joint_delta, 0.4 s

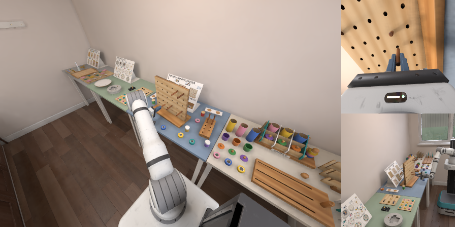R joints 26 66 89 -110 80 81, 559 -476 129, -7 -100 -1, 25 -1 -97, 11. Torso joints 553. Base. Head -51 42. Camera -23 85 790, 47 -57 -67, -78 -63 0

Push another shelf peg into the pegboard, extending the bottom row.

R505500498497496498489 B500500500
